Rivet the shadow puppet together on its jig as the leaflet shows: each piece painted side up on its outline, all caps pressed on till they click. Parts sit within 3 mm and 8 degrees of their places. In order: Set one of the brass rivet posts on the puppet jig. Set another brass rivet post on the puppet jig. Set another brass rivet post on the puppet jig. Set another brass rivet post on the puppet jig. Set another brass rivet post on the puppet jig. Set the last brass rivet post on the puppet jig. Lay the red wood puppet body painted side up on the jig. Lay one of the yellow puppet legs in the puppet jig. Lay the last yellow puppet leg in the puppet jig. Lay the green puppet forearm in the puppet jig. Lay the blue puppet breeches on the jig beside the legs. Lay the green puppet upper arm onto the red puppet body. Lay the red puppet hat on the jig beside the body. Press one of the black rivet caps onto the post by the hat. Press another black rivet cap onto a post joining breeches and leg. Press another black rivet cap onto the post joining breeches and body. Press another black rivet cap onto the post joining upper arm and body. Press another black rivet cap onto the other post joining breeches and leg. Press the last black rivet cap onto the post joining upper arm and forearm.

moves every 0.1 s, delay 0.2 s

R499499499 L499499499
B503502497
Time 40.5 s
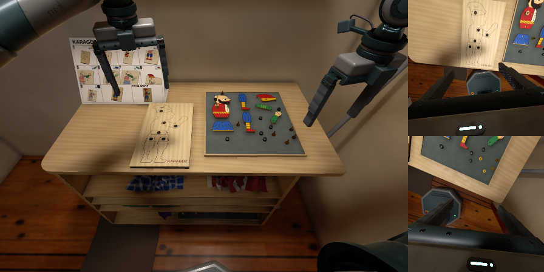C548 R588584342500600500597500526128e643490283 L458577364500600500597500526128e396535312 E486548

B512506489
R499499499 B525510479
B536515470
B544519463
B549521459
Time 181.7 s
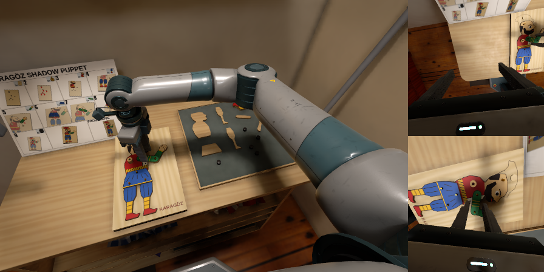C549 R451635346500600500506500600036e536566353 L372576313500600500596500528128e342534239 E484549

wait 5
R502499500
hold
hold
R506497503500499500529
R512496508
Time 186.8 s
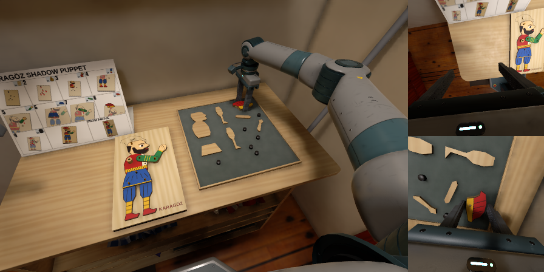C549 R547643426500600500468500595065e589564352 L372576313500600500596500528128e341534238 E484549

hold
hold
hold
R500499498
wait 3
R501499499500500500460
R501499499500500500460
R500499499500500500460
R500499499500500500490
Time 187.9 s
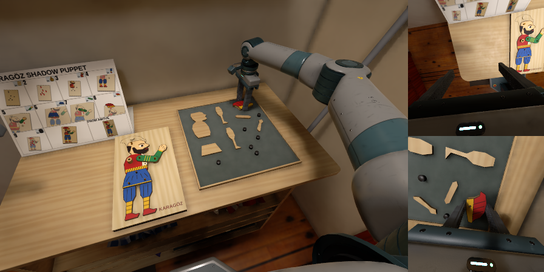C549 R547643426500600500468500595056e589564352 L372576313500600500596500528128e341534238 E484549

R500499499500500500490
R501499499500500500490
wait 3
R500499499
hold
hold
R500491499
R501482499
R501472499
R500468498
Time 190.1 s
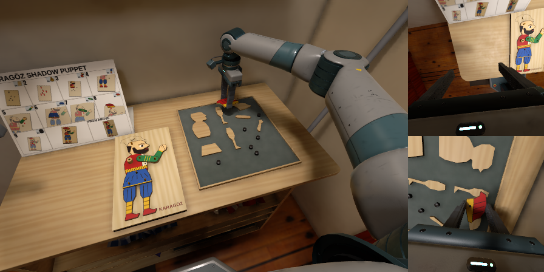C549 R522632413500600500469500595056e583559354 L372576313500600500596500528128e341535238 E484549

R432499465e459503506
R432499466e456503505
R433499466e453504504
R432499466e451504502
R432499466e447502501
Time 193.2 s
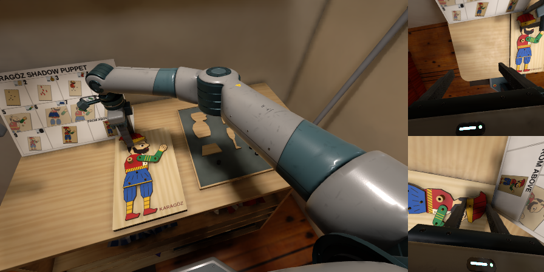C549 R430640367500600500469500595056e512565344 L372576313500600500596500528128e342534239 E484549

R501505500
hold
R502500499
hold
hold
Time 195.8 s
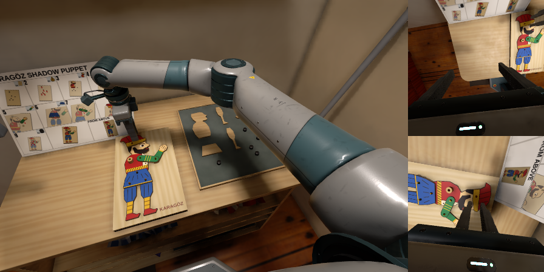C549 R441633365500600501470499595024e525562350 L372577313500600500596500528128e342534239 E484549

R569498480e568503513
R569499480e566500510
R569499480499501499500
R569499480
R570499480
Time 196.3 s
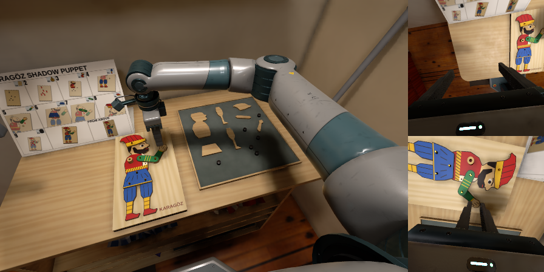C549 R466632358499600501470499595024e552562356 L372576313500600500596500528128e342534238 E484549

R570500480
R570500480
R569500480
R568501480
R565504481
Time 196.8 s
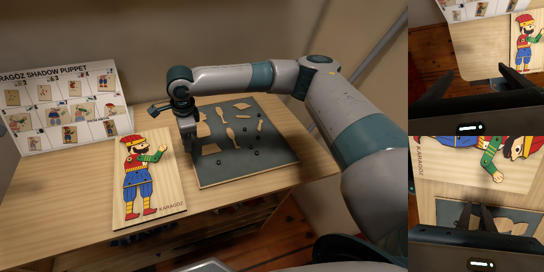C549 R493632351500600501471499596024e578563355 L372576313500600500596500528128e342534238 E484549

R560508483499501500500
R548511486e545502484
R534511490
R520508494
hold
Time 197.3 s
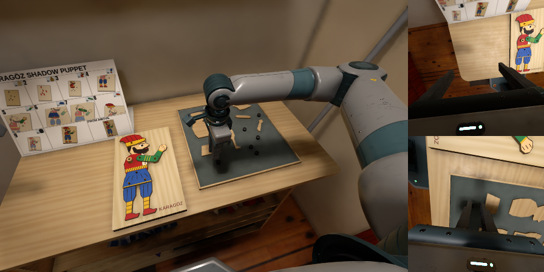C549 R514635345499600500471499596024e599564349 L372576314500600500596500528128e341534239 E484549

hold
hold
hold
R502505498
R502511498
R502517498
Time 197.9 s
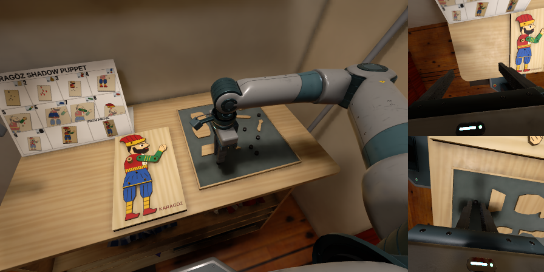C549 R516636345500600500472500596024e601564348 L372576314500600500596500528128e341534239 E484549

R501519499
R501517499
R501514499
hold
hold
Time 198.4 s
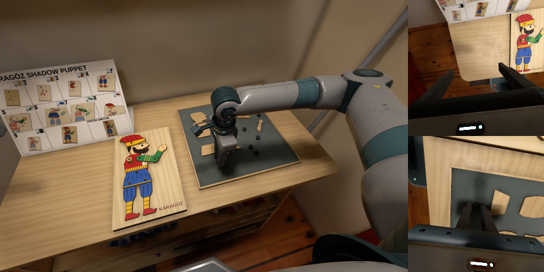C549 R517643344500600500471500596024e601568347 L372576314500600500596500528128e341534239 E484549

hold
hold
R501500499500500500476
hold
hold
hold
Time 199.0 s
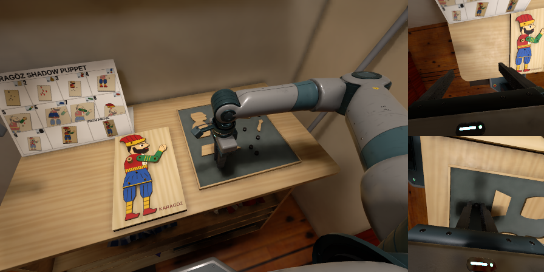C549 R517644344500600500471500596014e601569347 L372576314500600500596500528128e341534239 E484549

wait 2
R500490500
R500480500
R500469500
R500464499
R495469500
R488478502
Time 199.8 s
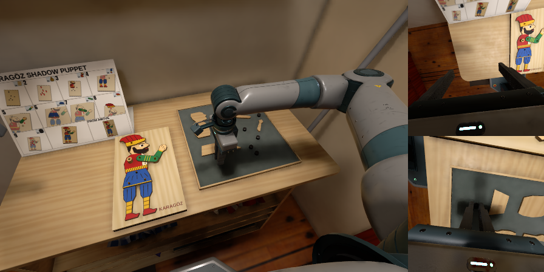C549 R516638344500600500472500596014e602565347 L372576314500600500596500528128e341534239 E484549

R474488506
R461494509
R449497512
R441498513
R437499514e436500514
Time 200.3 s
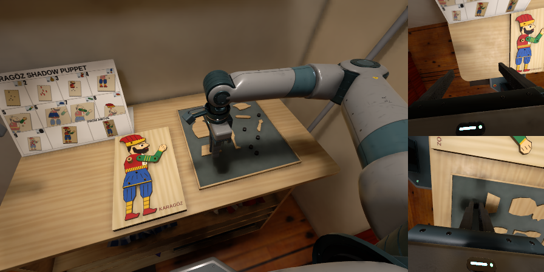C549 R508631346500600499471501596014e590563352 L372576314500600500596500528128e341534239 E484549

R436499514e435499511
R435499515e434499508
R435499515e435500505
R435499515e435500502
R435499515
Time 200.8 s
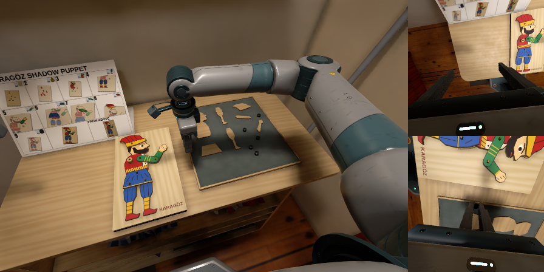C549 R483632352501600499471501596014e565563356 L372577313500600500596500528128e342535238 E484549

R435499515
R436499515
R436499515
R436499515
R439503514
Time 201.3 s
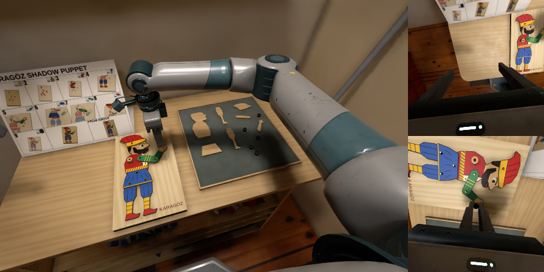C549 R458632358501600499471501596014e540563354 L372577313500600500596500528128e342535238 E484549

R444508513
R456511510
R468511507
R482508505
hold
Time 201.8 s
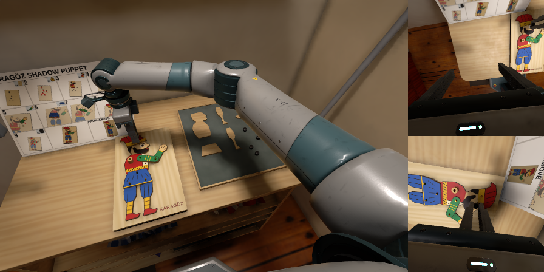C549 R435634363501600499471501596014e518564347 L372577313500600500596500528128e342534239 E484549

hold
hold
hold
R501502499
R501504499
R502505499
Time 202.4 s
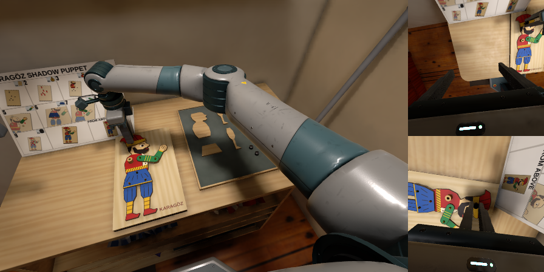C549 R432636364500600500471500596014e516564346 L372577313500600500596500528128e342534239 E484549

R502505499
R502505499
R501505499e496501498
R501505499
R501505499
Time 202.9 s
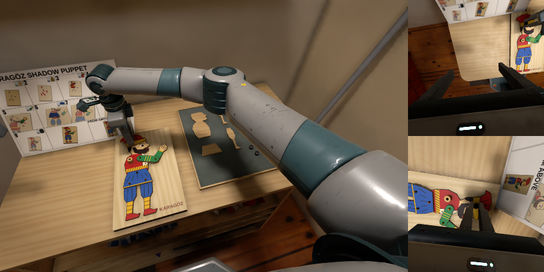C549 R432639364500600500471500596014e516566346 L372577313500600500596500528128e342534239 E484549

R501506499
R501505499
R501502499
R501500498
hold
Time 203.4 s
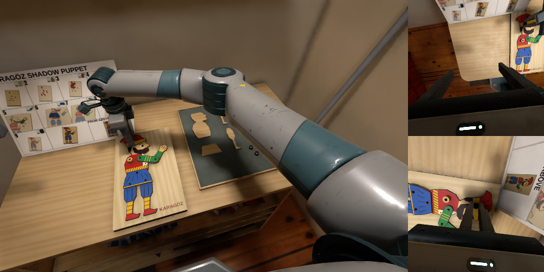C549 R432640364500600500471500596014e515566346 L372577314500600500596500528128e342535239 E484549

hold
hold
R501499499500500500500
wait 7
R501499499500500500515
R501499499500500500510
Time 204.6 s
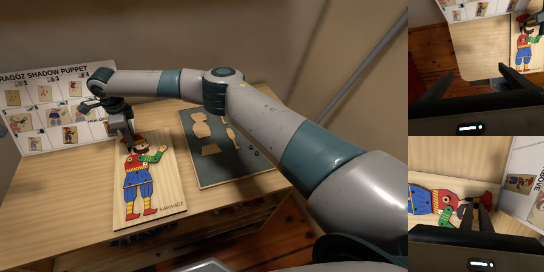C549 R432640364500600500471500596014e515566345 L372577313500600500596500528128e342535239 E484549

hold
R502495500
R501490499
R501484499
R501480499
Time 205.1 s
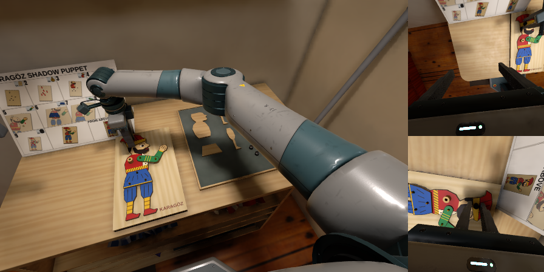C549 R432639364500600500471500596024e515565345 L372577313500600500596500528128e342535239 E484549

R505480499500501500500
R511484499500502500500
R523490499500505500500
R537494499500507500500
R552497499500509500500
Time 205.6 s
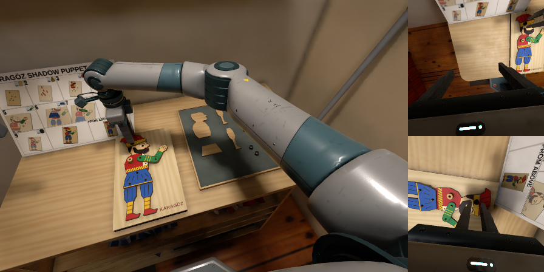C549 R434633364500600501473500596024e518562347 L372577313500600500596500528128e342535239 E484549

R564498498499510500500e563504518
R571499497499510500500e569501517
R575499497499510500500
R576500497499510500500
R576499498499510500500
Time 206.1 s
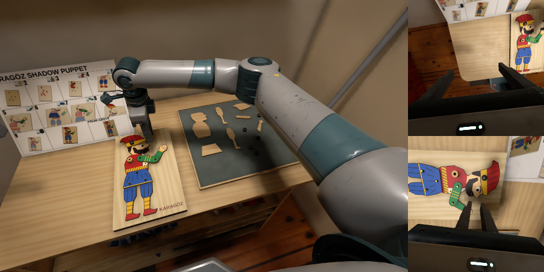C549 R457632363500600501486499599024e543563354 L372577313500600500596500528128e342534238 E484549

R576499498499510500500
R576499498499510500500
R577500497499510499500
R577500497499510499500e569497490
R576500497499510499500
